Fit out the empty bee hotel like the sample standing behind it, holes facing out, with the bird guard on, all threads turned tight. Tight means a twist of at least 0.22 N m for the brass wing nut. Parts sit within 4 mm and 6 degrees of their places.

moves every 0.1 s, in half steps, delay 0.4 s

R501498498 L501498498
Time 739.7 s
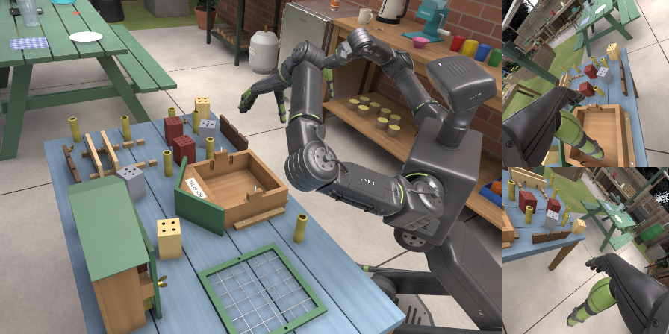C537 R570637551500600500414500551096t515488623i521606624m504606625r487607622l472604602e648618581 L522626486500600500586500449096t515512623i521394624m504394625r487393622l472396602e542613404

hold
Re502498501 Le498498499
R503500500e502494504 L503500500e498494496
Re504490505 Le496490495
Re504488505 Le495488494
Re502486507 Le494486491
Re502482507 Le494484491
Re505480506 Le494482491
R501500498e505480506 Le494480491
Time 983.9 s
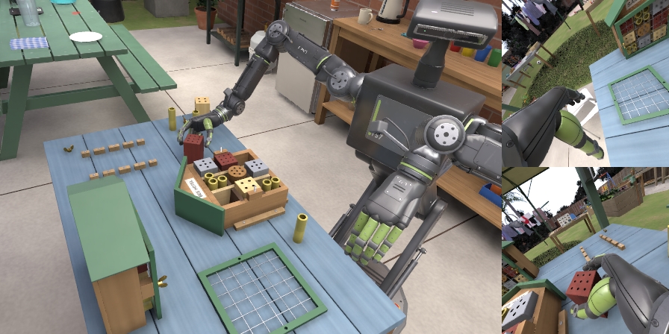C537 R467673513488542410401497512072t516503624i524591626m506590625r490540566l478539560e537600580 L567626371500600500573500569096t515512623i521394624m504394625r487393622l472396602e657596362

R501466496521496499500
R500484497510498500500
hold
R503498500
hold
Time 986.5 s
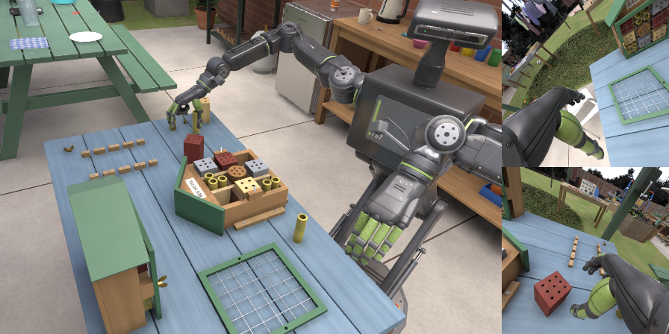C537 R459666525499597474406491468072t516503624i524591626m506590625r490540566l478539560e545602585 L567626371500600500573500569096t515512623i521394624m504394625r487393622l472396602e657596362

R523476470512442504500e475522483
R521472473508442506500e475516483
R521472476505446506500e478510483
R520468477504452508500e479506484
R517468480502456507500e481504485
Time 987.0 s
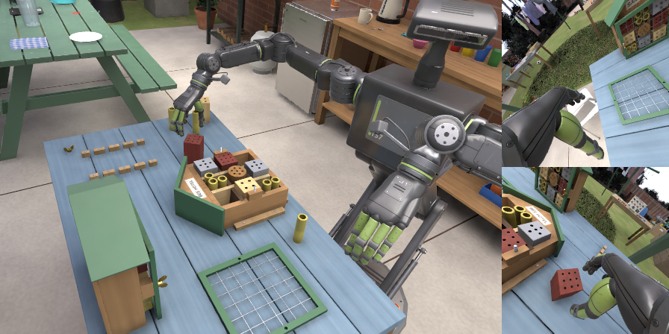C537 R464664519508600494433501426072t516503624i524591626m506590625r490540566l478539560e538611582 L567626371500600500573500569096t515512623i521394624m504394625r487393622l472396602e657596362

R515472484501462506500e482504487
R511476488500470507500e487502490
R509482492499478504500e492502491
R508486496500486503500
R505492496499494502500
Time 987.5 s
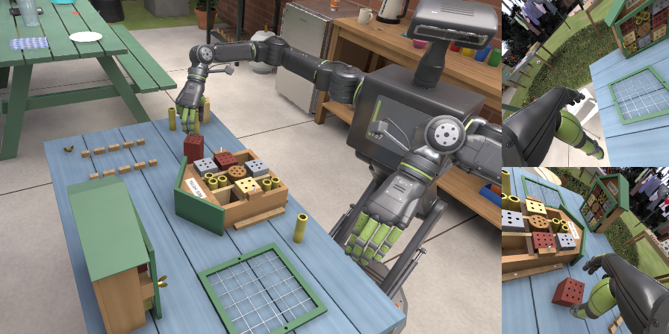C537 R468657513503600500473501404072t516503624i524591626m506590625r490540566l478539560e533614578 L567626371500600500573500569096t515512623i521394624m504394625r487393622l472396602e657596362

hold
R503498500500500500500
hold
Rt499501500m501499500
R499510504i500499499
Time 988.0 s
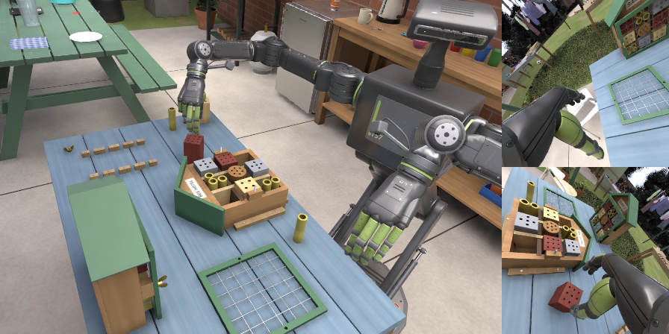C537 R470654512500600500488500401072t516503624i524591626m506590625r490540566l478539560e531614576 L567626371500600500573500569096t515512623i521394624m504394625r487393622l472396602e657596362

R493530512502502501500
R492540514i500499500
R497540508
R502530501
R503514500
R503502500
hold
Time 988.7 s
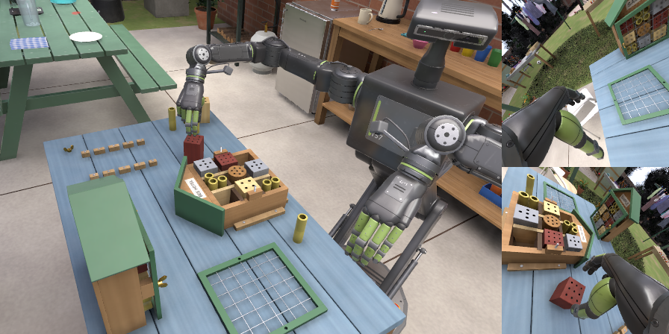C537 R468659514500600501487501401071t515504624i524589625m507589625r490540566l478539560e531614576 L567626371500600500573500569096t515512623i521394624m504394625r487393622l472396602e657596362

hold
R503520502499502502500t500502500
R502540501t501509501i500497500m500496500r500500499l501500499
R503544500t500503500m500497500l501500500
R503538500498500499500t500509500i500496500m500496500l500500499
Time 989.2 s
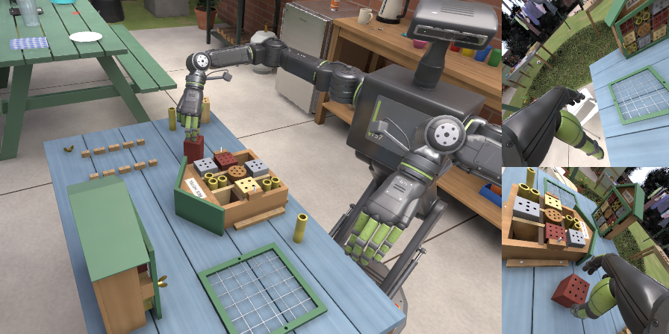C537 R468664514500600501487501401070t515504624i524589626m507589625r490540566l478539560e531614577 L567626371500600500573500569096t515512623i521394624m504394625r487393622l472396602e657596362

R503522500t500498500i500499500m499500500l500499500
R503506500m500501500
R503498500i500501500m500501500
Rr500500501
Rl500501500
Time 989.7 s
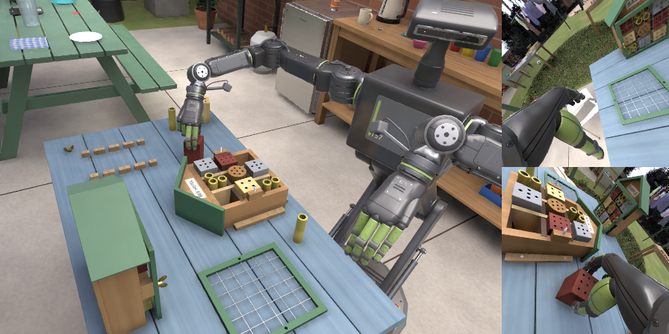C537 R468674514500600500486500401060t515511624i523586626m507586625r490540566l479539559e531615576 L567626371500600500573500569096t515512623i521394624m504394625r487393622l472396602e657596362

hold
Rt501507500i497495500m498495500
Rt501511500
Ri498496500m498496500
hold
Rt501508499i500498500m499498500
Rt501509499i500496500m499496500
Ri500495499m499495499
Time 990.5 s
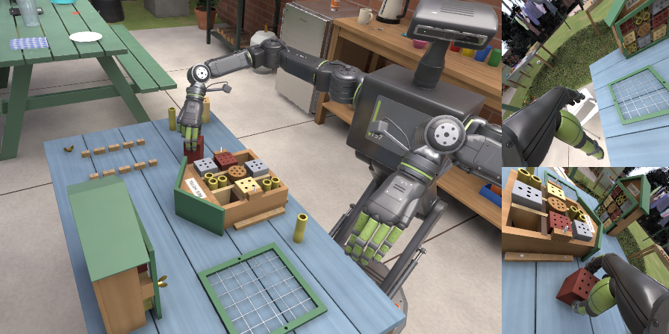C537 R468674514500600499486499401055t516513625i521583626m505583625r490540566l479539559e531615576 L567626371500600500573500569096t515512623i521394624m504394625r487393622l472396602e657596362

Ri501494499m500494499
Ri501493499m500493499
Ri501492499m501493499
hold
hold
